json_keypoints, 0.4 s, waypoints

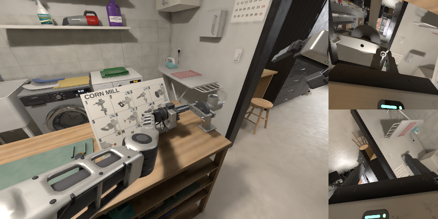R 596 -270 1264, 88 0 -47, 18 93 33, 110. L 711 49 1009, 66 -75 1, 75 66 -6, 15. Base. Head 14 32. Camera 127 21 1353, 82 20 -53, 24 -97 0
{"right": {"points": [490.5, -270.0, 1320.3, 584.8, -330.0, 1242.0, 607.6, -209.5, 1285.1]}, "left": {"points": [632.2, 139.0, 1008.6, 724.6, 60.5, 1008.3, 698.3, 37.4, 1010.4]}, "base": [0.0, 0.0, 0.000], "head": [0.244, 0.558]}

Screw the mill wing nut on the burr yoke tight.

{"right": {"points": [490.7, -269.7, 1320.3, 585.0, -329.7, 1242.0, 607.8, -209.2, 1285.1]}, "left": {"points": [632.5, 138.6, 1008.7, 718.2, 54.4, 1015.7, 706.7, 44.0, 1003.1]}, "head": [0.241, 0.558]}
